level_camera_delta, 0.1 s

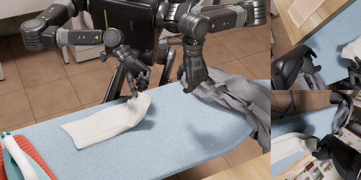R 25 923 954, 7 35 -93, 80 53 26, 0, tips 15 37 125, 17 52 126, 7 45 62, -10 43 56, -22 42 51. L 172 848 931, -19 90 40, -39 -44 81, 19, tips 15 -23 125, 15 -71 125, 7 -43 74, -10 -40 66, -22 -39 60. Camera 1893, 1 69 73, 100 -2 0

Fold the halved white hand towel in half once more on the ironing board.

R474473486514497483500t502518493i503483493m500500500r500500500l501499501 L520481504490500495499t500500499i500500500m500500500r500500500l501500500
